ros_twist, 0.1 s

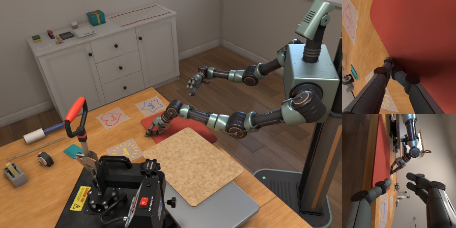R 629 -205 86, 20 98 0, 0 0 100, 32, tips 0 -25 146, 12 24 147, -12 24 147. L 783 119 7, 60 0 -80, -80 0 -60, 0, tips 0 -20 140, 12 -23 158, -12 -22 158. Camera 322 1244 1062, 23 -76 -61, -97 -23 -8

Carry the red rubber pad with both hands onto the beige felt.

right_twist: {linear: {x: 0.001, y: 0.002, z: 0.000}, angular: {x: 0.00, y: 0.00, z: 0.00}}
right_gripper: {position: 0.032}
right_thumb: {thumb_x: 0.000, thumb_y: 0.000, thumb_z: 0.000}
right_index: {index_x: 0.000, index_y: 0.000, index_z: 0.000}
right_middle: {middle_x: 0.000, middle_y: 0.000, middle_z: 0.000}
left_twist: {linear: {x: -0.032, y: -0.033, z: 0.000}, angular: {x: -0.01, y: -0.01, z: 0.04}}
left_gripper: {position: 0.000}
left_thumb: {thumb_x: 0.000, thumb_y: -0.007, thumb_z: 0.009}
left_index: {index_x: 0.000, index_y: 0.015, index_z: -0.011}
left_middle: {middle_x: 0.000, middle_y: 0.022, middle_z: 0.000}
